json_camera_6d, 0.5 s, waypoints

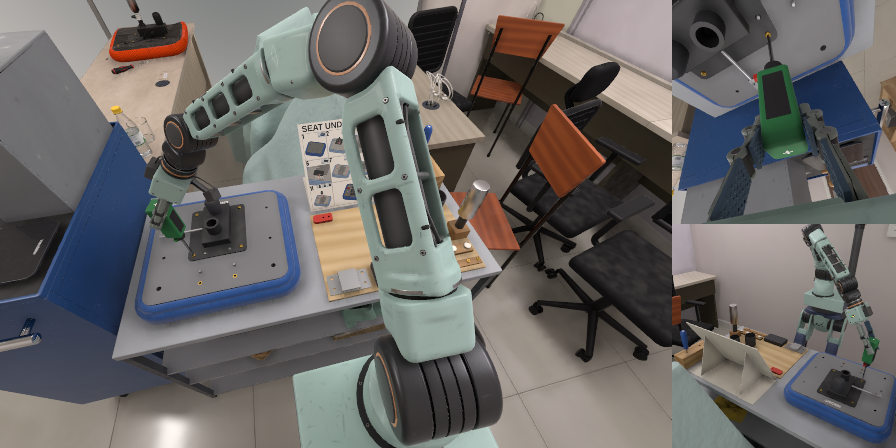R -422 -24 680, -59 50 63, 0 78 -62, 41. Base. Camera 773, 0 -62 -78
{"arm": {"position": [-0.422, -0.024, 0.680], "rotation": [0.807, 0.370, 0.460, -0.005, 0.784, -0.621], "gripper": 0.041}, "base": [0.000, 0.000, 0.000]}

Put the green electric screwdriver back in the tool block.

{"arm": {"position": [-0.421, -0.034, 0.667], "rotation": [0.812, 0.347, 0.469, 0.024, 0.783, -0.621], "gripper": 0.032}, "base": [0.000, 0.000, 0.000]}
